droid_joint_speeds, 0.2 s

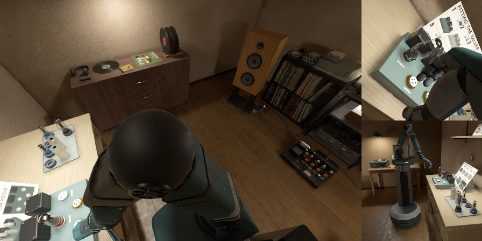R joints -70 19 140 -18 -24, 205 403 1025, 26 0 -97, 1 100 0, 50, tips 15 14 124, 21 79 125, 4 79 125. Torso joints 755. Base. Camera 13 142 1704, 61 -26 -75, -39 -92 0

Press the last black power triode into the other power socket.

[0.02, 0.01, -0.01, 0.00, -0.01, 0.48, 0.000, 0.000, 0.000, 0.000, 0.000, 0.000, 0.000, 0.000, 0.000, 0.000, 0.028, 0.000, 0.04]
